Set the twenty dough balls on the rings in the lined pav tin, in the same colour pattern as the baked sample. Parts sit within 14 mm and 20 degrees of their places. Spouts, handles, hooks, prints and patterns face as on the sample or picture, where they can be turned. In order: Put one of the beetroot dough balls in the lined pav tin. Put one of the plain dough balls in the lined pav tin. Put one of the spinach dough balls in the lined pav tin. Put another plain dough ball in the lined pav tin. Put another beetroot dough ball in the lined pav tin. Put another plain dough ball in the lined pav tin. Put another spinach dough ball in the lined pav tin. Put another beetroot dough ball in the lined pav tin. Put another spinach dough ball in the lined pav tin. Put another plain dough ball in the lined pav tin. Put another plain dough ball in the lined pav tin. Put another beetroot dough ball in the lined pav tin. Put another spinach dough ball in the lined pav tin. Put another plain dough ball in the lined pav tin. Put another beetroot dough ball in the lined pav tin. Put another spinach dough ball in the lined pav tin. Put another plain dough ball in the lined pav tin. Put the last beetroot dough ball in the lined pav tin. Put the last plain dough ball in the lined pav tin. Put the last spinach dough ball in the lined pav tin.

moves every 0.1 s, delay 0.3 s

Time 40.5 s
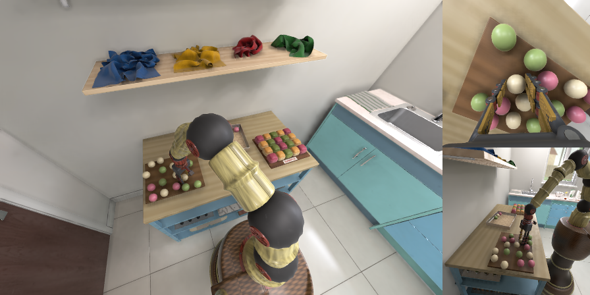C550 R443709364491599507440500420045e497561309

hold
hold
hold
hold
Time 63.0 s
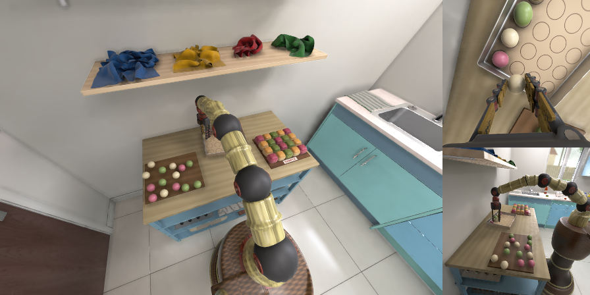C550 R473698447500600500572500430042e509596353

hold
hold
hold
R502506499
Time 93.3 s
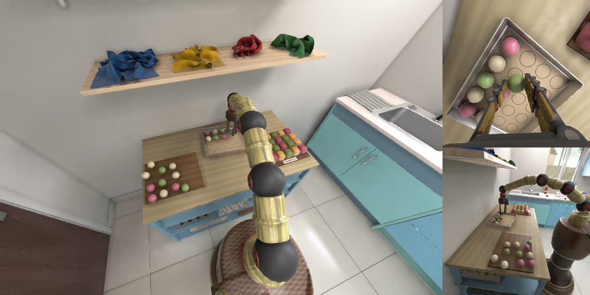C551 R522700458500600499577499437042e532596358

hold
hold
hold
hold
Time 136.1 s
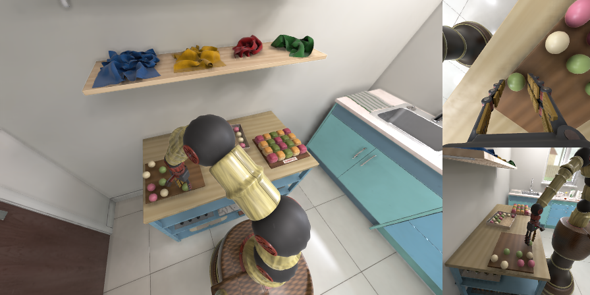C550 R447707348500600500411500546055e497556303

R501498500500500500489
hold
hold
R501498499
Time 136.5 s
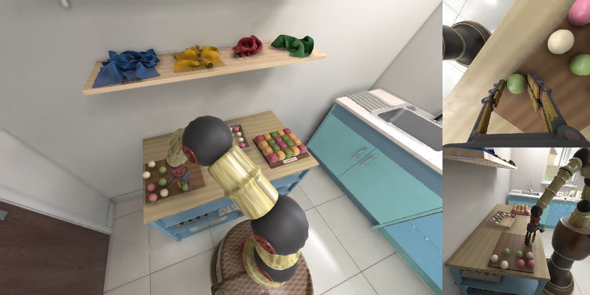C550 R448709348500600500411500546055e496558303

hold
hold
R501498499500500500497
hold
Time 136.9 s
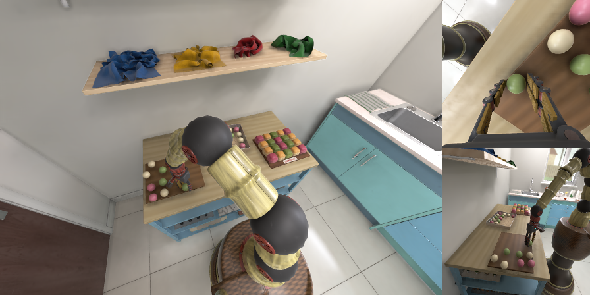C550 R448709348500600500411500546050e496558303

hold
hold
hold
hold
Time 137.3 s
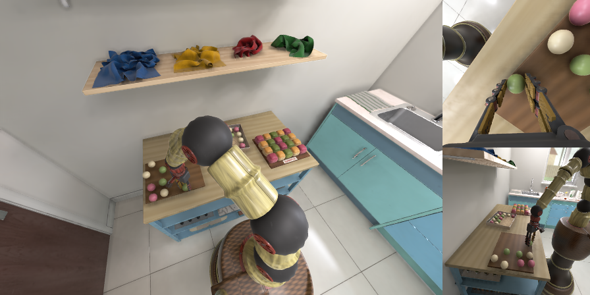C550 R448709347500600500411500546043e496558303

R501490500
R502481501
R505473504
R510471509500499500500
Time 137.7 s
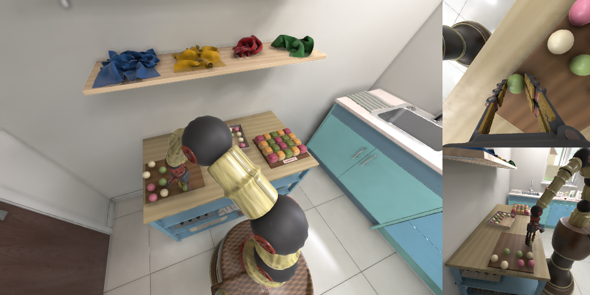C550 R448708347500600500411501546042e496558303

R519477523
R529487534
R534494540500500500500
R534497541
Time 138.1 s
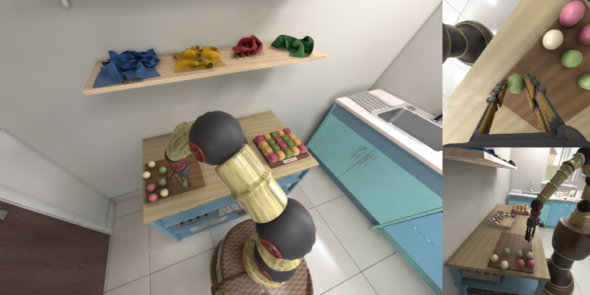C550 R450697351500600500411500545042e501552301

R534498541501499500500
R534498540
R534498540
R534498540
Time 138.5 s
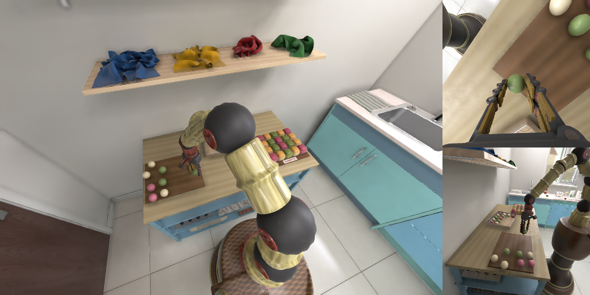C550 R464696368499600499411500545042e507552307

R534499540501499499500
R534499540
R533498541501499500500
R533498540
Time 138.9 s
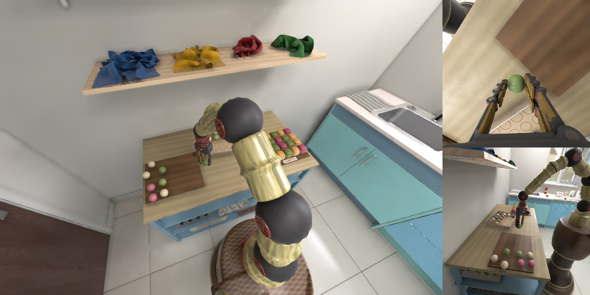C550 R478695386499600500410500544042e513555316

R534499540
R534498540501499499500
R534498540
R533499540
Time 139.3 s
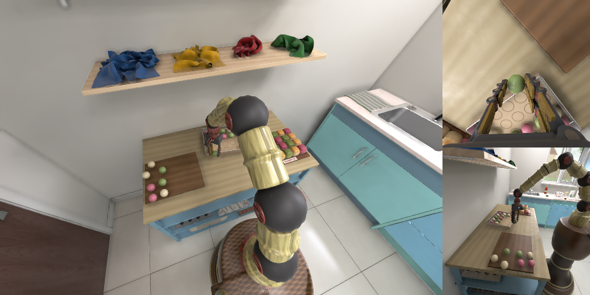C550 R493696404499600500410499543042e519560326

R533499540500499500500
R534499540
R534501540
R532504538
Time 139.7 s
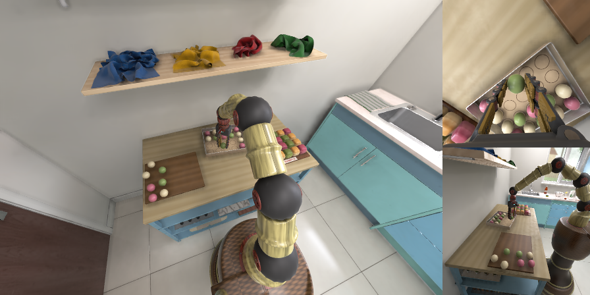C550 R507696422500600499409500542042e525567336

R526507531
R518508522501499500500
R510506511
R503503502
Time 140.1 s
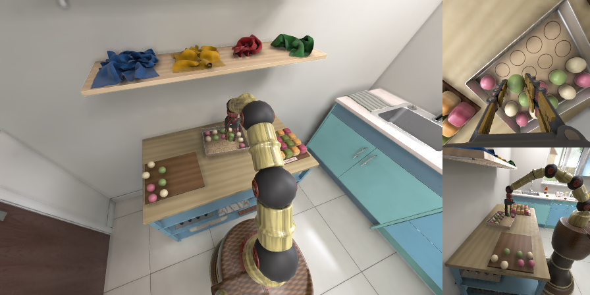C550 R521697439500600499409500541042e532577346

R500500498
hold
R499499499501500499500
hold
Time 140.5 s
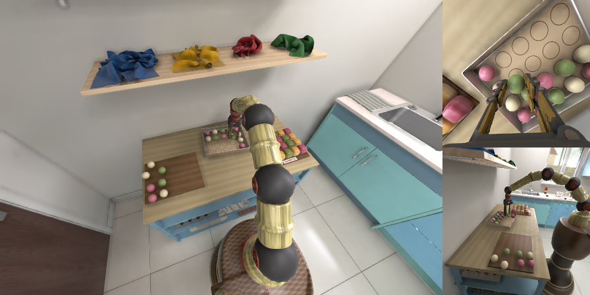C550 R525701444499600499409500540042e534583351

hold
hold
hold
R500497498
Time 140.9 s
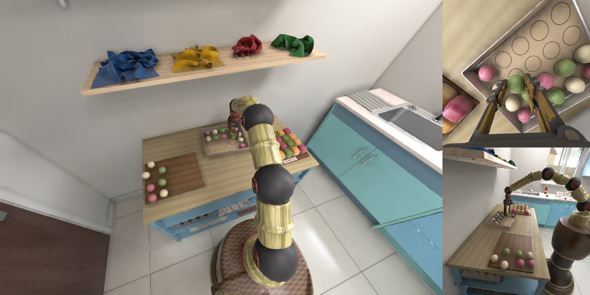C550 R524701444500600500408500540042e534583351

R499497497
hold
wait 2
R500507499
R501515499
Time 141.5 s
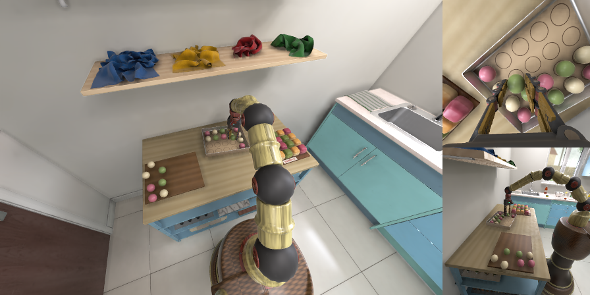C550 R524700443500600500409500540042e534582350

R501519498
R500517499
R500512498
R500506498500500501509
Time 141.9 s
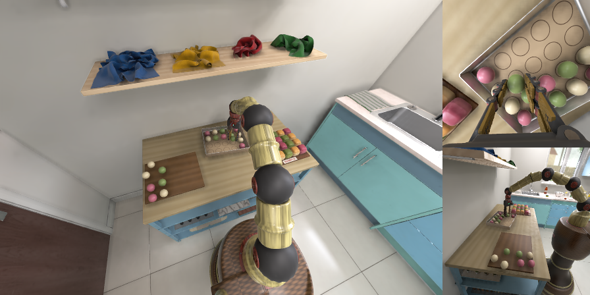C550 R524704444500600500409500540042e534584352

hold
hold
hold
hold
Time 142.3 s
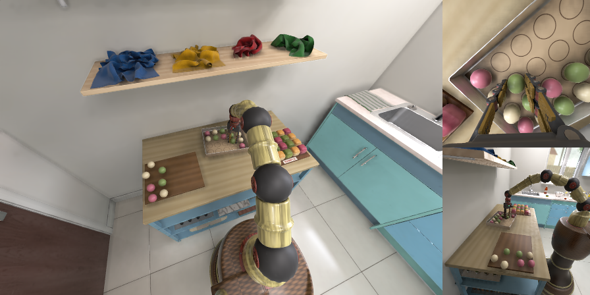C550 R524710443500600500409500540042e534588353

hold
hold
hold
R500490499
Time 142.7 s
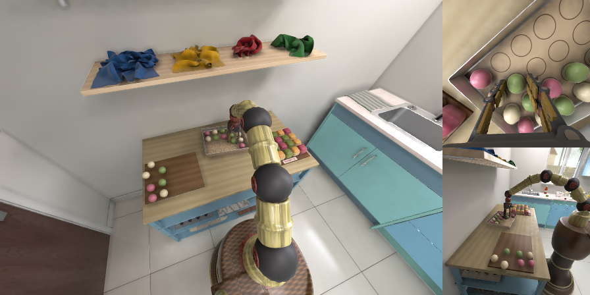C550 R524710443499600500409500540051e534588353

R499481498
R495471497
R488468494500500500505
R472472489
R457483482
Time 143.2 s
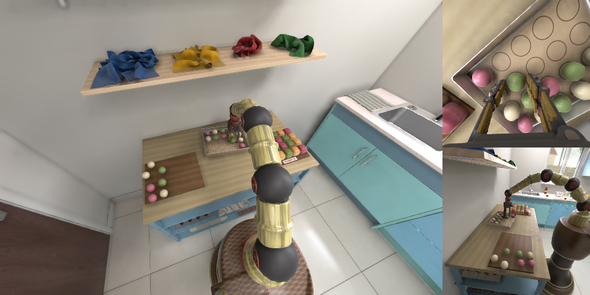C550 R524707443499600500409500540051e534585352

R450492480500500499500
R449495480
R450498479
R451498479
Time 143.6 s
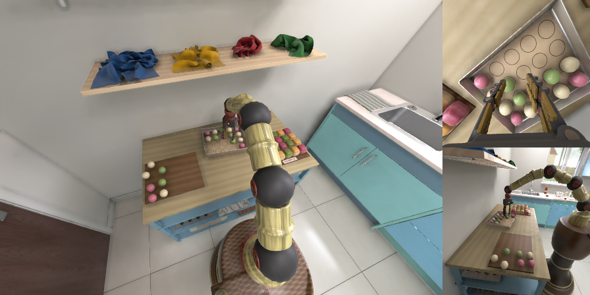C550 R512696439499600500409499540052e528578347

R451498479
R450498479
R450498480
R451498480
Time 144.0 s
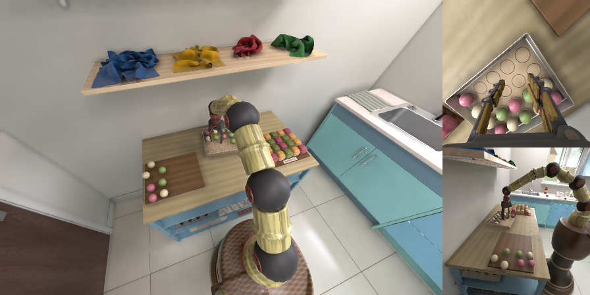C550 R491696430501600500409500540056e518575342

R451498480500499501500
R451499479
R451499479
R451498479
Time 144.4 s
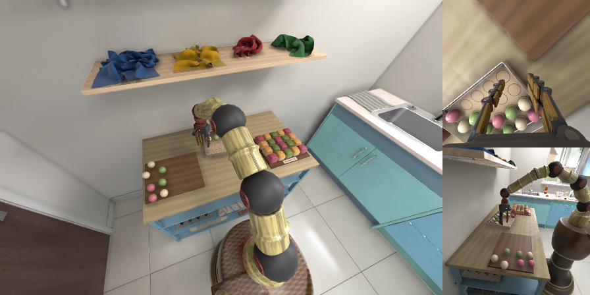C550 R469695422501600500409501540056e507575338

R451498480
R451498480
R451498480
R451497480
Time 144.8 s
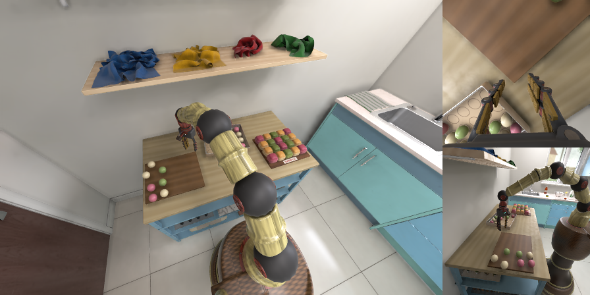C550 R446696413501600500408500540056e496577334

R451499479
R451498479
R451498480
R451498480
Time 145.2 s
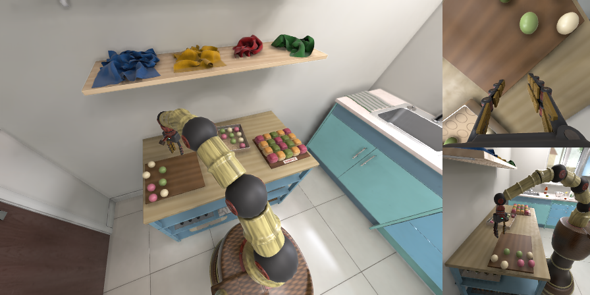C550 R424695405501600500408500540056e485582330

R451500479
R453501480500499501500
R462503483
R472504488
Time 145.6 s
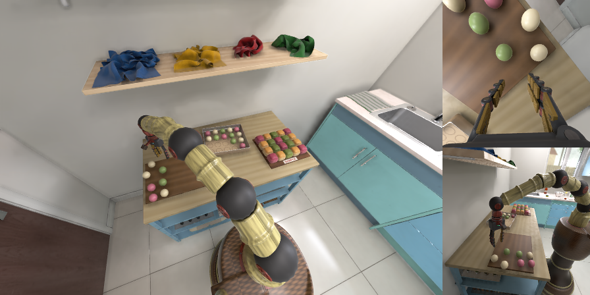C550 R402696396501600500408500540056e474590327

R485503493
R496502497
hold
hold
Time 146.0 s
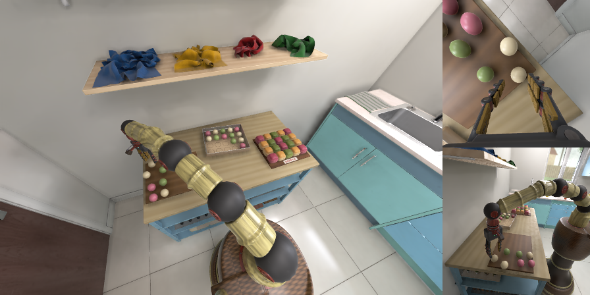C550 R385697389501600500408501539056e465601324

hold
hold
hold
hold
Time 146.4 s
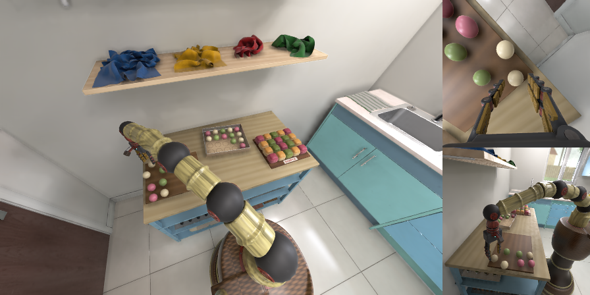C550 R383698388500600500408500539056e463602324

hold
R504497499
hold
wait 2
R502506498
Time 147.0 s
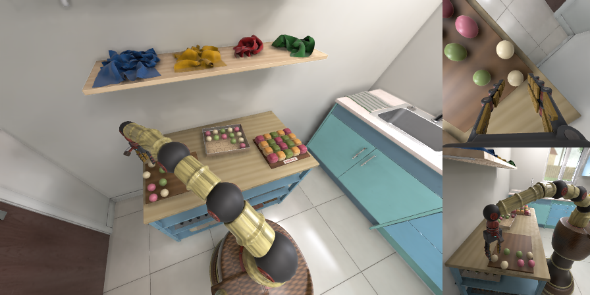C550 R384699388500600500408500539056e464602324

R502514497
R502518497
R502516499
R502512499
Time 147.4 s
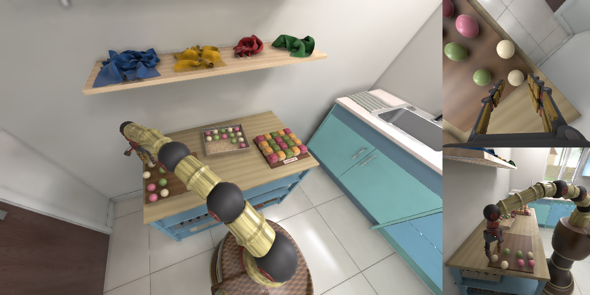C550 R384700388500600500408500539056e464602324

R502505499
R502500498
R502498498
hold
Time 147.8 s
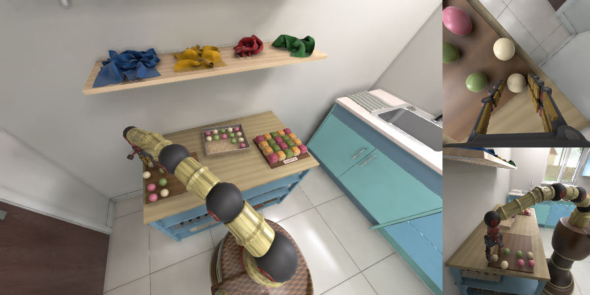C550 R384708388500600500408500539056e463606325

R502498499500500500489
hold
hold
hold
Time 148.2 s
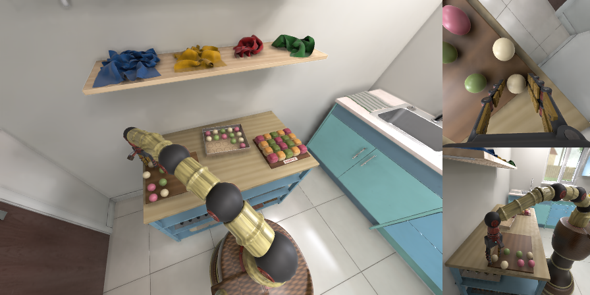C550 R384708388500600500408500539056e463606325

hold
hold
hold
hold
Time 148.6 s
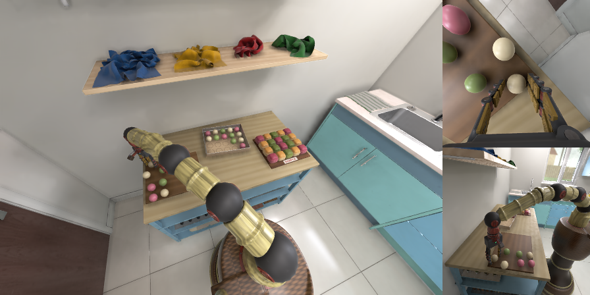C550 R384708388500600500408500539054e463606325

hold
hold
hold
R502497499500500500497
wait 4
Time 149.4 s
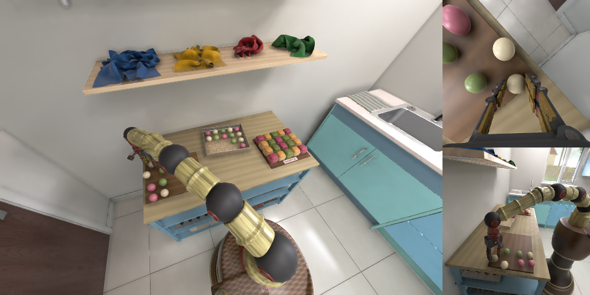C550 R384708388500600500408500539045e463606325

hold
hold
hold
hold
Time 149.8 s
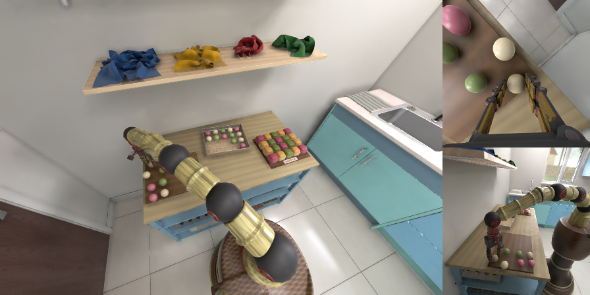C550 R384708388500600500408500539044e463606325

hold
R501490499
R502481499
R507472501
R517470503
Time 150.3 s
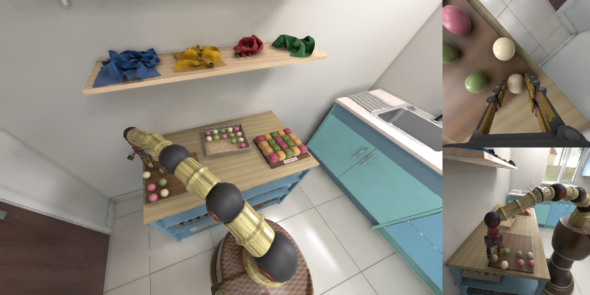C550 R384708388500600500408500539042e463606325

R533476507
R546486511
R553493513
R553496514
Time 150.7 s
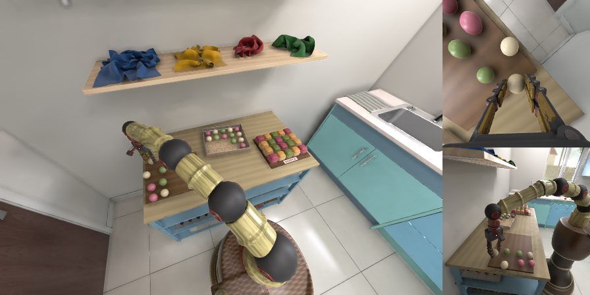C550 R389697389500600500408500539042e466599324

R553498514
R552498513
R552497513
R553497513500501500500
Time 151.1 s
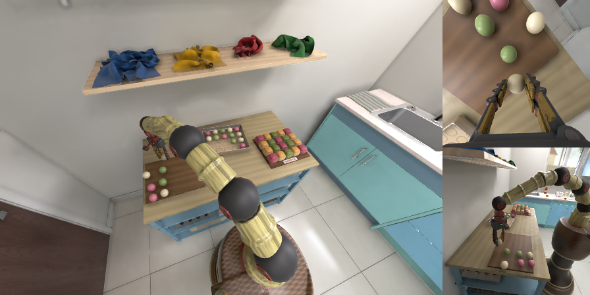C550 R410695395499600500408499539042e477585326

R554498513
R553498513
R552498513
R552497514
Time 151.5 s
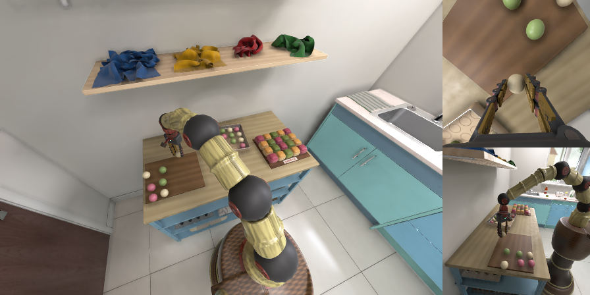C550 R433695402499600500408499540042e489576328

R553498514
R553498513
R552498513
R552498514
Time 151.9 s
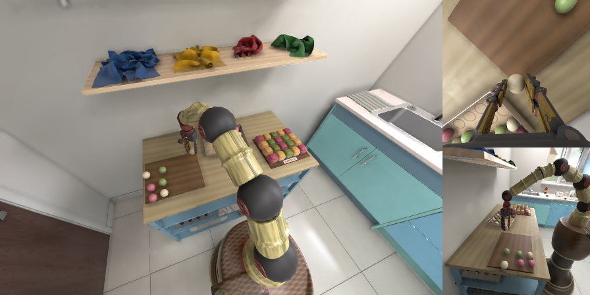C550 R455695408499600500408499540042e500571330

R553498513
R552497513
R552498513500501499500
R552499513
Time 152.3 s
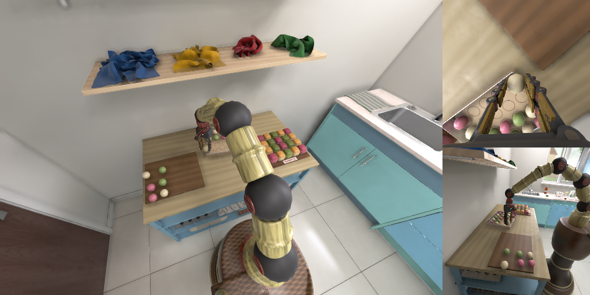C550 R478695414499600500408499540042e511569333

R553499514
R553499514
R552501513
R550503512
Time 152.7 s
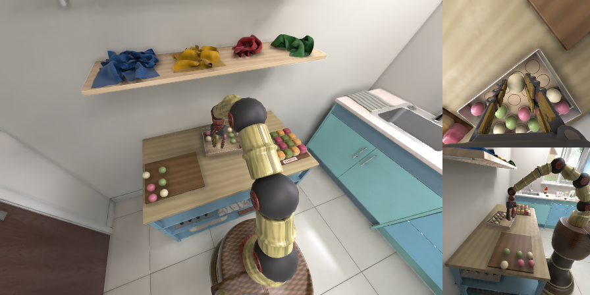C550 R500695421499600500409500540042e522568336

R541507510
R529509508
R515507503
R505504500
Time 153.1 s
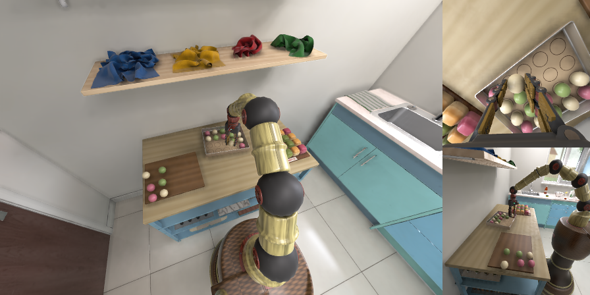C550 R522697427499600499409500541042e532569339

hold
hold
hold
hold
